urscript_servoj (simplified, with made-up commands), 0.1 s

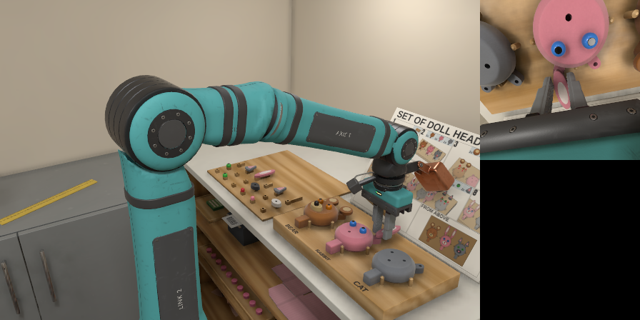R joints -14 -5 116 0 68 5, 572 122 70, 0 0 -100, -15 99 0, 23. Base. Camera -10 -617 666, 28 87 -41, 95 -32 -3
servoj([-0.2364, -0.0805, 2.0297, -0.0039, 1.1910, 0.0836])
rq_move(202)
set_base([0.000, 0.000, 0.0000])

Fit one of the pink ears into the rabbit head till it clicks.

rq_move(170)
set_base([0.000, 0.000, -0.0003])
